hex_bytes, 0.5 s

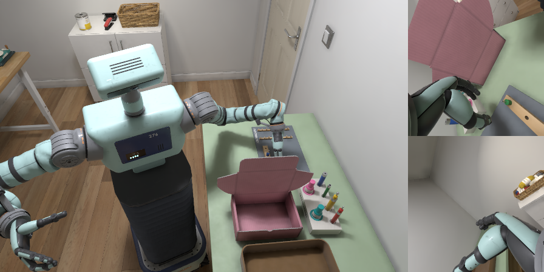R -319 535 232, 99 -10 10, 10 2 -99, 81, tips 13 -10 103, 18 89 104, 3 90 105. L 305 880 732, 26 97 -2, 7 0 100, 43, tips 13 -12 105, 20 -67 105, 5 -67 105. Base. Camera 1804, -1 72 70, 100 2 0

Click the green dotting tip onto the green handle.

7FF8047FC8008008000008008008008008008008008008009117D69C67FC7FF7D077A800800800800800800800800800800800800
